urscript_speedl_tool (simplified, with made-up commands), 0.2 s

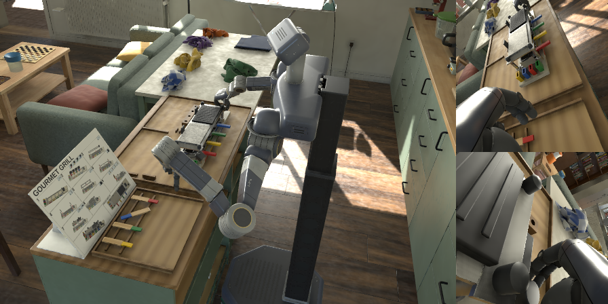R 4 1088 1960, 12 94 33, -87 -5 49, 27, tips 15 26 124, 23 67 125, 6 68 125, -10 43 56, -22 41 51. L -150 922 1130, 1 100 0, -1 0 -100, 66, tips 15 -6 125, 24 -88 126, 6 -87 125, -10 -40 66, -21 -39 59. Base. Camera 1154, 2 58 82, 100 -3 0

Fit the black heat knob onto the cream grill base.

right: speedl(in_tool([0.010, -0.002, 0.029, -0.08, -0.01, 0.03]), a=5)
right: rq_move(225)
right: set_thumb([0.000, 0.000, 0.000])
right: set_index([0.000, 0.000, 0.000])
right: set_middle([0.000, 0.000, 0.000])
right: set_ring([0.000, 0.000, 0.000])
right: set_little([0.000, 0.000, 0.000])
left: speedl(in_tool([0.000, 0.000, 0.000, 0.00, 0.00, 0.00]), a=5)
left: rq_move(79)
left: set_thumb([0.000, 0.000, 0.000])
left: set_index([0.000, 0.000, 0.000])
left: set_middle([0.000, 0.000, 0.000])
left: set_ring([0.000, 0.000, 0.000])
left: set_little([0.000, 0.000, 0.000])
set_base([0.000, 0.000, 0.00])
